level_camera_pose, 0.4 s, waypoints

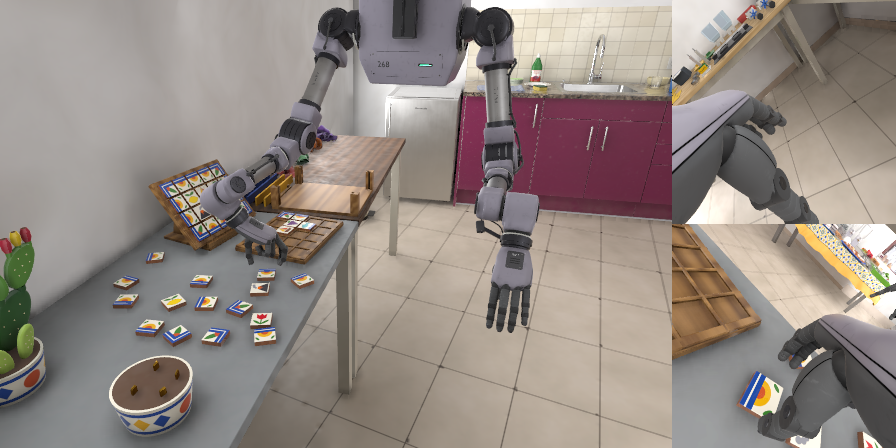R -208 621 1136, 1 100 0, 100 -1 2, 66, tips 15 6 125, 24 87 126, 5 87 125, -11 40 66, -27 37 60. L 343 593 843, 0 100 0, 39 0 92, 96, tips 15 12 123, 26 -105 124, 5 -106 125, -16 -106 122, -40 -102 103. Base. Camera 676, -1 41 91, 100 2 0
R448655534501600500600499502066t500500500i500500500m500500500r500500500l500500500 L586648461500600500539500592096t500500500i500500500m500500500r500500500l500500500 B500500500

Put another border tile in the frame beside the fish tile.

R448660534500600500600500501062t500502500i500499500m500499500r500500499
